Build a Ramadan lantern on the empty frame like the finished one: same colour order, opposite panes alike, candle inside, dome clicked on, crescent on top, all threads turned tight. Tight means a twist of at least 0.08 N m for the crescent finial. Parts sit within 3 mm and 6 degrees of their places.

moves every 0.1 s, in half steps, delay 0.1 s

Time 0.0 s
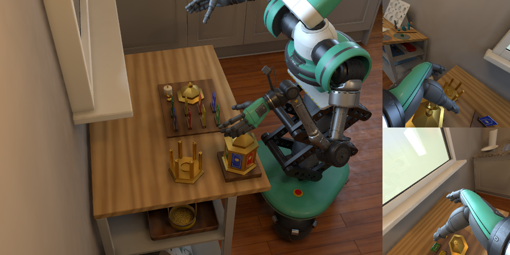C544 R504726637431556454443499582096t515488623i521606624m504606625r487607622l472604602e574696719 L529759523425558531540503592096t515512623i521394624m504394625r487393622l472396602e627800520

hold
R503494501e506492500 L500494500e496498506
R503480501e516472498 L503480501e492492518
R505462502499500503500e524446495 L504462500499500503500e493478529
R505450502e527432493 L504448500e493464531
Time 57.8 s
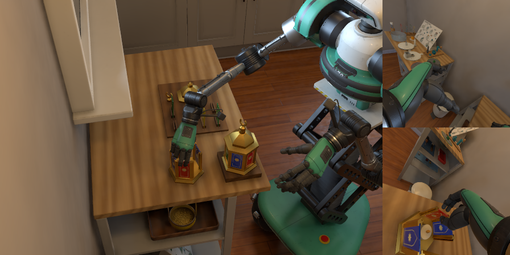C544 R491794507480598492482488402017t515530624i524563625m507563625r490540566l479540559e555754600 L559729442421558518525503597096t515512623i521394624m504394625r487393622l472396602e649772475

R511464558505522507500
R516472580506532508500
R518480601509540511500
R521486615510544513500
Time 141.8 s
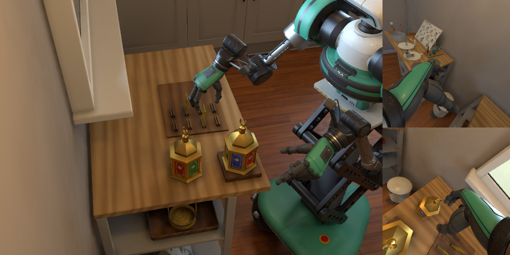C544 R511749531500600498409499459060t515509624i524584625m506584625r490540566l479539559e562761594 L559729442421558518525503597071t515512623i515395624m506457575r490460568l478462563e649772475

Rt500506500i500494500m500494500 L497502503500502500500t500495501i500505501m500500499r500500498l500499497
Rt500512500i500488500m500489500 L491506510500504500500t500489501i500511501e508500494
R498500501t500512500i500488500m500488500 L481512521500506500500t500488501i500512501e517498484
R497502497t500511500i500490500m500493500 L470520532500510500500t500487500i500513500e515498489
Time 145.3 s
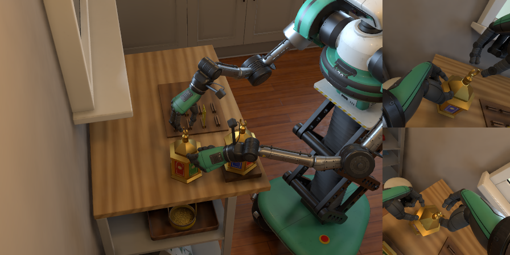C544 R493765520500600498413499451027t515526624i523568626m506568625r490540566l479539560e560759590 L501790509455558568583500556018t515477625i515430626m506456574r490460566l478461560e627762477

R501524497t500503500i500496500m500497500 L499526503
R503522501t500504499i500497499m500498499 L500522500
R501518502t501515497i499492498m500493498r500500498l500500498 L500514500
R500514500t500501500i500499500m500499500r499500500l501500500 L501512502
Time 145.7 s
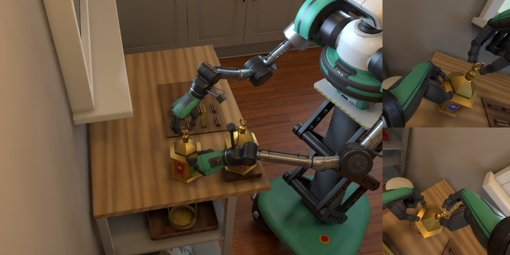C544 R493770519500600497414499450021t515529624i523565625m506565625r490540566l479539559e562761591 L500794510454558568583500556019t515477625i515430626m506456574r490460566l478461560e627762478

R500514500t501509498i500495499m500496499r500500499l500500499 L501512502
R500510500t499495502i501501501m500501501r500500501l500500501 L501512502
R498506501t500504499i500498499m500497499l501500500 L499512503t498500499
Rt499495502i500502501m500501501r500500501l500500501 L499512503
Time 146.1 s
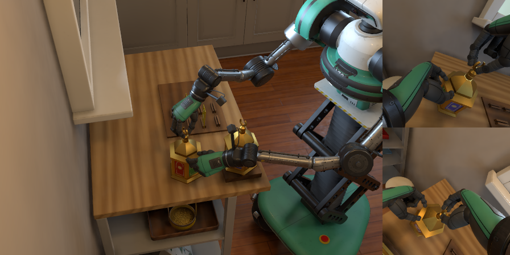C544 R493772519500600497414499450011t516536623i523561625m506562624r490540565l479539559e563761591 L501795509454557568583500556018t516476625i516430626m506456575r490460566l478461560e627762478

hold
Li498500500
Rt500498500 Lt497499500
hold
Lt497499500
Li499499500
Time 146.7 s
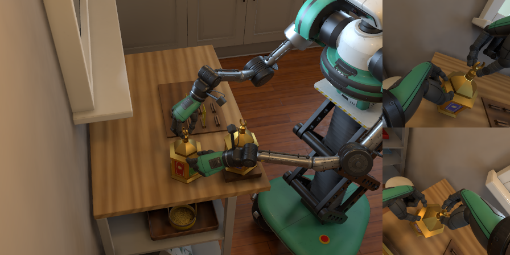C544 R493772519500600497414499450018t515530624i523563626m506563625r490540566l478539560e563761591 L500795510454557568583501556019t516477624i515430625m506456574r490460566l478461560e627762478

R496502500 Lt497499500
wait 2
Lt497499500
hold
Rt500505500i500494500m500496500
hold
Rt500505500i500494500m500495500 Lt496499500
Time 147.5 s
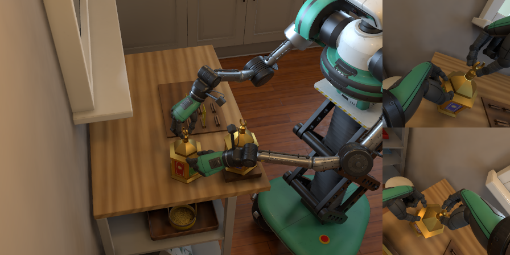C544 R493773519500600497414499450013t515532624i523560626m506561625r490540566l478539560e563761591 L500795510454557568583500556019t516477624i515430625m506456575r490460566l478461560e627762478

Rt500505500i500494500m500495500
Rt500504500i500494500m500495500
R498500501t500505500i500494499m500495500
Rt500499500i500498499m500495500
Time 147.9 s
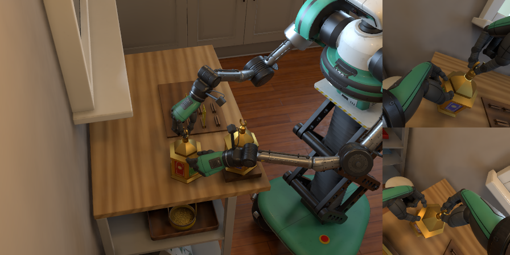C544 R493773519500600497414499450003t515537625i524554626m506556625r490540566l478539560e563761591 L501794510454557568583500556019t516477625i515429625m506456575r490460566l478461560e626762478

Rt501508497i499494498m500497498
Rt502521491i497488495m499492494r500500498l501500498
Rt504533484i495483492m499487491r500500497
Rt504534482i495482491m499485491l501500497
Rt504533483r500500497 Lt495499499
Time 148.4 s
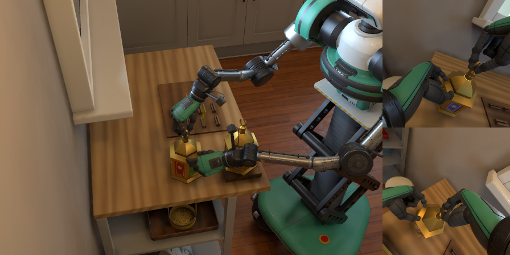C544 R493773519500600497414499450000t515539624i528551625m507554624r490540564l479539558e563761591 L500794510454557568583500556019t516477625i515430625m506456575r490460566l478461560e627762478

Rt505530485i492486493m499487493r500500497l501500498
Rt506531485i494483492m500486492r500500497l500500498
R494500502t507532483i496481491m499485492r500500497l500500498
Rm496486492l500500498
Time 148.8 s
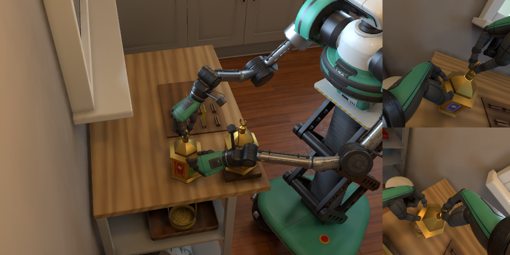C544 R493773519500600497414499450000t515539624i525552626m509554624r490540560l479539555e563761591 L500794510454557568583500556019t515477624i515430625m506456575r490460566l478461560e627762478

R496502502500510500500t505533483r500501497l500501498 Lt495498500
R496502502501522502500
R494502502503532501500
R495504504502540499500t508533483i496483492m502485492r499501499l500501498
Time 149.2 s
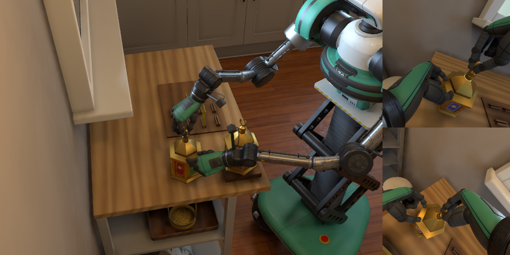C544 R493773519499600497409498458000t513539624i523551625m503554624r491541557l479540553e563762589 L500794510454557568583500556018t515476624i515429625m506456575r490460566l478461560e626762478

R493504505502544499500
R495504504500544500500e494492485 Li499501499
R496502500501542502500i494486493m497483491r500501499e487486490
R496502500503540501500 Lt494500500
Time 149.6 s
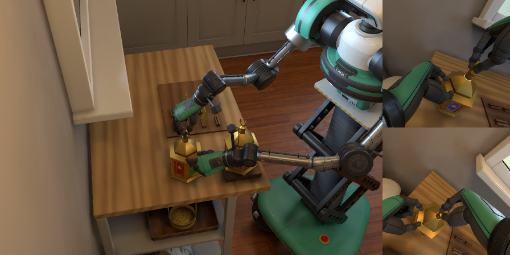C544 R492773519499600497401499483000t513539624i526548624m510555625r490542557l478541551e564761586 L501794510454557568583500556018t515476624i515429625m506456575r490460566l478461560e626762478

R494502502502532499500t510533483i495488494m497481490r500502499l500501500e489486489
R497502503499518498500t514533483m501480489 Lt493502500i500500501
R499502503500508500500e490492506 Lt493503500
Lt493504499
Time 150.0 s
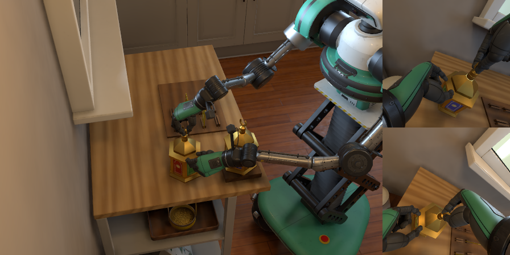C544 R492773519498600498400498505000t508539623i517549624m504557626r490543556l478542551e561758585 L500795510454557568583500556016t516474624i514430625m506456574r490460566l478461560e626762478

hold
Rt516534482 Lt492505500
hold
R499502503499500498500 Lt492505501i501500500
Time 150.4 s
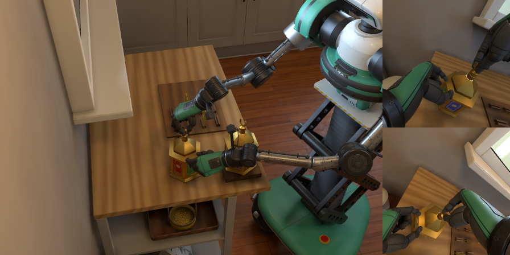C544 R492773519498600498400498505000t508539623i517549624m505557626r490543556l478542551e560758585 L500795510454557568583500556016t516475624i515430626m506457574r490460566l478461560e626762478

R499502503499496498500
R499502503500488500500t517534482m500480488 Lt492506500
R499502503500480500500
R498502501499472498500 Lt492507500
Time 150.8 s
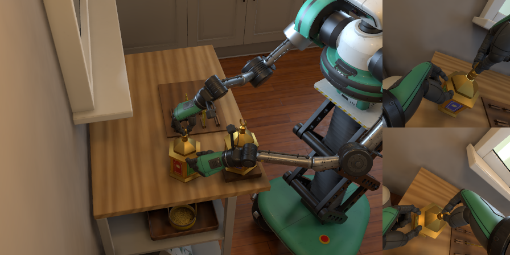C544 R492773519498600498400498497000t510538624i517549624m506556625r490543556l478542551e560758587 L500795510454557568583500556017t516475624i516430626m506456574r490460566l478461560e626762478

R498502501499466498500 Li499500500
R498502501499464498500
R498502501500468500500 Lt492508501
R497502499500474500500t508519493i502491496m499491495
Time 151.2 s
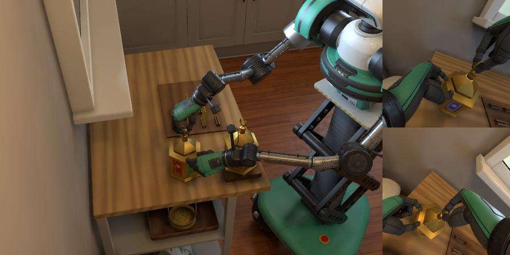C544 R492773519499600498403499474000t512538624i517550625m506554624r490543556l478542551e560759592 L500795510454557568583500556017t515475624i515429626m506456574r490460566l478461560e626762478

R499502498500480500500t499500500i500499500m500501500
R497502499500488500500t498499500i499500500m500502501 L503510501t491509500
Rt499499499i499501499m500503500 L503506501
Rt500499499i499501499m500503500 L506498498t491509500
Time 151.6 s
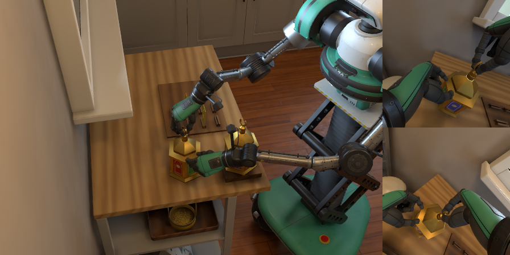C544 R492773519500600498406499465003t511535624i517552625m506555624r490543556l478542551e559759593 L500795509454557568583500556018t514477624i515429626m506456574r490460566l478461560e626762478

R500498500t500499499i499503499m500504500 L508488492t492508500
R500492500t502494500i500511501m500510501r500499502l500500503 L511474485t495511500i500495500
R502482499t503488500i502514501m500514501r500498506l501498505 L517458473t505508500i500489500
R504468498t503491500i504514501m501510501r500498504l501497506 L527452461t507507500i500487500
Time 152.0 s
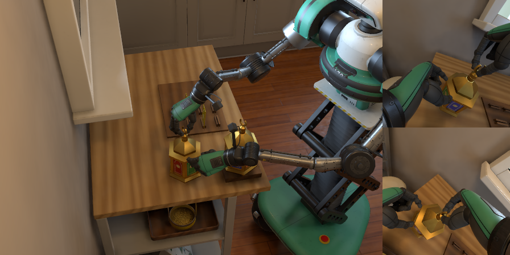C544 R491772519499600498406499465019t513529624i518561625m506565625r490542558l478541554e559758593 L502790507454558568583500556033t508488625i515424626m506456574r490460566l478461560e629762475

R507452501t502495501i505508501r500498506l500499503 L538448445t507503500
R515444509i504505500m500502500r500499505l500500502 L547448435e544490439
R527440517t501494500i503508500m500507500l500500502 L555446430e552484433
R541442526t500488500i501513500m500513501r500500502 L555450430
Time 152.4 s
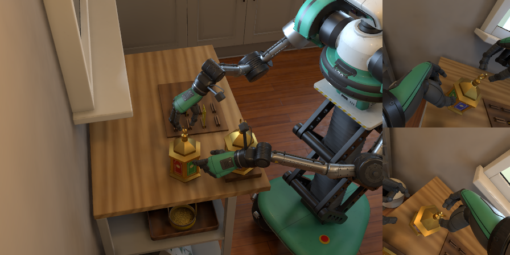C544 R494763521499600498406499465031t515523625i523569625m506570625r490540564l478540557e558757593 L510781496454558567583500556040t515491625i515416626m506456574r490460566l478461560e635762467

R554446536t500487500i501513500m500513501r500500501 L551456436
R560456540l501500501 L542466450
R554462536 L529476466
R542470528l501499501 L516486481
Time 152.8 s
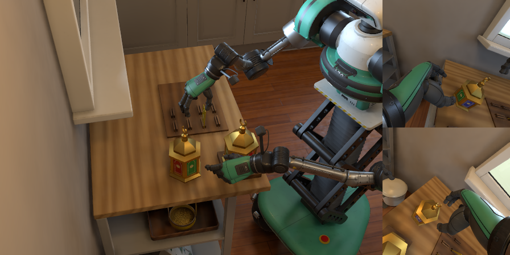C544 R506751529499600498406498465059t515510625i524584625m506584626r490540566l479540559e558758597 L520772483454558568583500556040t515491625i515416626m506456574r490460566l478461560e647758455

R528480521 L505494491
R518490512e498498510
R509496505
hold
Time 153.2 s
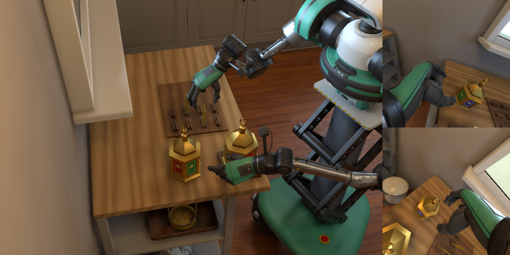C544 R510748532499600498406498465059t515509625i524584625m506584626r490540566l479539560e558758599 L521771481454558568583499556040t515491625i515416626m506456574r490460566l478461560e647757454

hold
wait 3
R503500501
hold
R502498499499500498500
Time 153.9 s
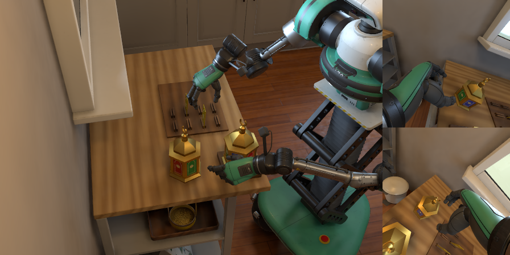C544 R511748532499600498406499465059t515509625i524584625m506584626r490540566l479539560e558758599 L521771482454558568583499556040t515491625i515416626m506456574r490460566l478461560e647757454

R500498500
hold
hold
hold
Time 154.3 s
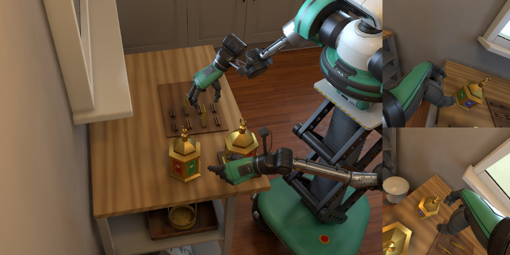C544 R511748532500600498406499465059t515509625i524584625m506584626r490540566l479539560e558757599 L521771482454558568583499556040t515491625i515416626m506456574r490460566l478461560e647757454

hold
hold
hold
hold
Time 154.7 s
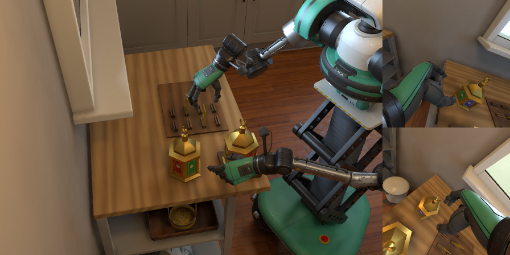C544 R511748532500600498406499465059t515509625i524584625m506584626r490540566l479539560e558757599 L521771482454558568583499556040t515491625i515416626m506456574r490460566l478461560e647757454

hold
hold
hold
hold
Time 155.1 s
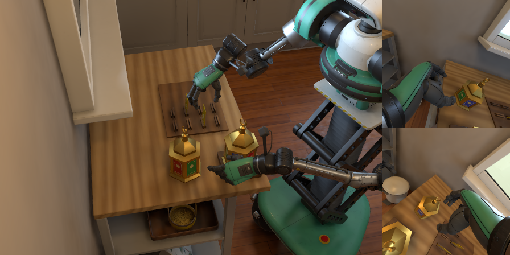C544 R511748532500600498406499465059t515509625i524584625m506584626r490540566l479539560e558757599 L521771482454558568583499556040t515491625i515416626m506456574r490460566l478461560e647757454

done
